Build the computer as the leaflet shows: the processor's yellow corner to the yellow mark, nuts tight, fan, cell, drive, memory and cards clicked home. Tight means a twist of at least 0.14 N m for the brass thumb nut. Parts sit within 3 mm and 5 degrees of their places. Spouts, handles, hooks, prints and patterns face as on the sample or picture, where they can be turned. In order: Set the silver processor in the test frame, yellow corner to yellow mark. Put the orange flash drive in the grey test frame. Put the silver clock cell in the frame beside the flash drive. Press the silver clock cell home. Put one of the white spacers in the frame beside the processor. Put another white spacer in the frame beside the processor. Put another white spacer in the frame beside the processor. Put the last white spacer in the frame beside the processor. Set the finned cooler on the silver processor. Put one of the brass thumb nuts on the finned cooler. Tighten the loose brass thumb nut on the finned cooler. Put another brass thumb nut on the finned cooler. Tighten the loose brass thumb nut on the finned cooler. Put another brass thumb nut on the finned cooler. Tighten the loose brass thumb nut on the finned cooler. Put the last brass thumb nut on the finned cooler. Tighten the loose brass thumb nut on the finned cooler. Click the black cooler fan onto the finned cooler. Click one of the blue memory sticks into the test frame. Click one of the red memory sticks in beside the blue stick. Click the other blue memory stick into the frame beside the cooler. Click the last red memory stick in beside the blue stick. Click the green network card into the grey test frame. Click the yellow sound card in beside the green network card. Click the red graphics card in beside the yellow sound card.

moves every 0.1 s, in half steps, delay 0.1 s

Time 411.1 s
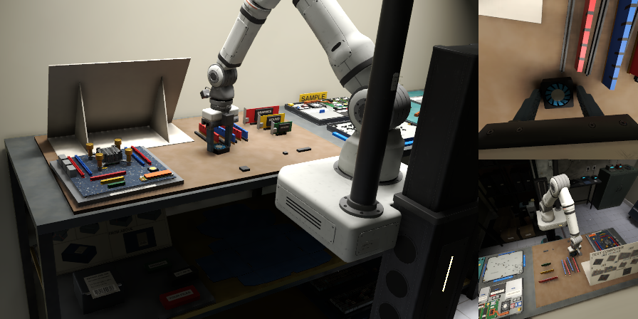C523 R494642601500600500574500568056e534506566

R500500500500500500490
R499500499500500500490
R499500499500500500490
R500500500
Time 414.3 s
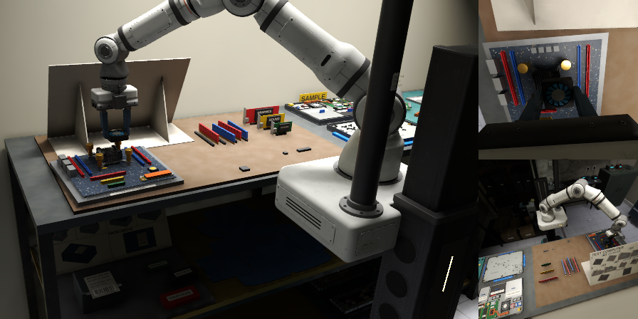C523 R423620557501600500583500556048e506520538

R484520490
R494520497
R500514500
hold
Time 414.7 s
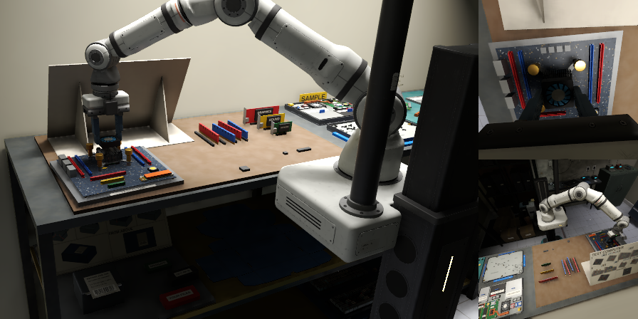C523 R420624555501600500583499555048e502526537

hold
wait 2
R500502500
R500506500500502503500
R500510500
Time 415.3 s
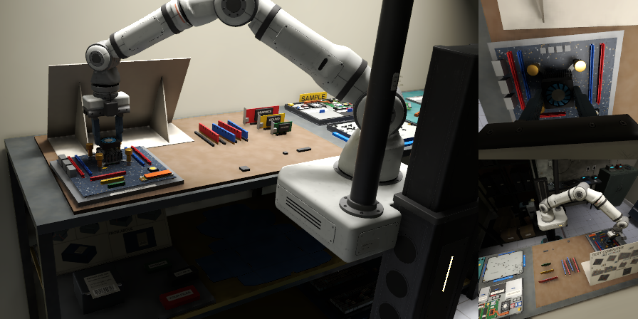C523 R420625555501600500583500555048e502526537

R503512500
R500514500
R500512500
R500512500
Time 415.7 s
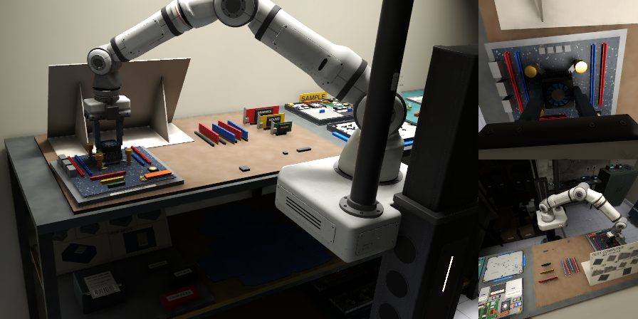C523 R420627555500600500584500554048e502527537

R500516500
R500526500
R500536500
R500542500
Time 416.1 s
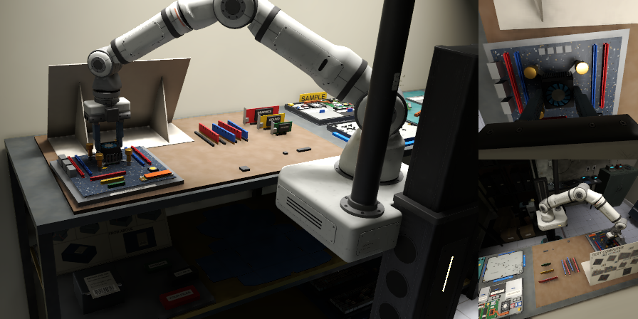C523 R420628555499600500584501554048e501527537

R500546500
R500546500
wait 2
R500540500
R500534500
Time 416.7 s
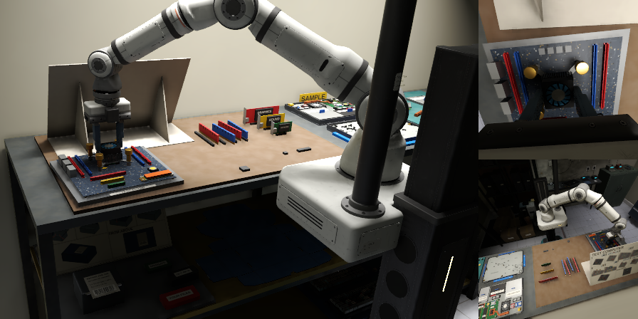C523 R420628555499600500584501555048e501528537

R500522500
R500510500
R500502500
R500498500
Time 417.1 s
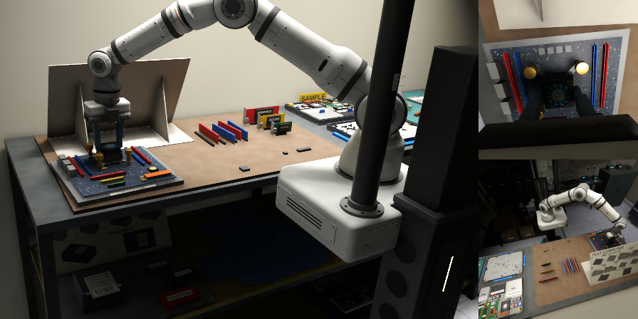C523 R420628555499600500584501555048e502527537

R500496500
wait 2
R500496500499500499510
R500496500499500499509
hold
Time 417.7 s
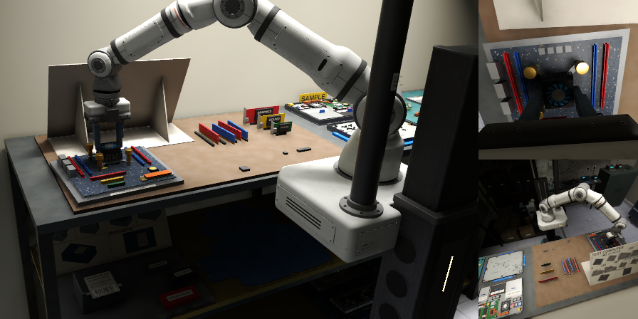C523 R420628555499600500584501555048e502527537

hold
R500494500
R500482500
R507472504
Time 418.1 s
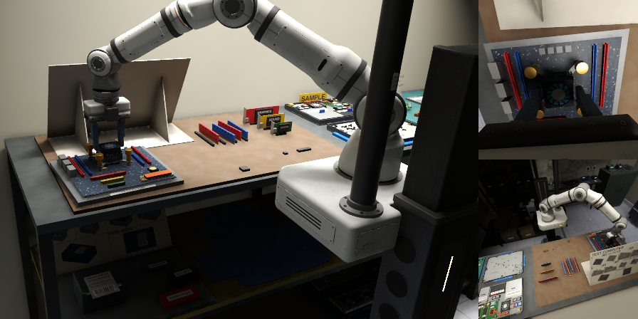C523 R420627555500600499584501555057e502527537

R516468513
R531474531500500500460
R550490549
R569502567
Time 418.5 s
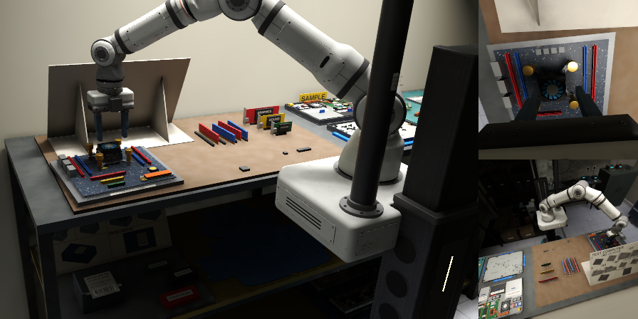C523 R423621558500600499584501555057e505522539

R583506581501498499500
R590506588
R593506588500498500500
R591506587500498500500
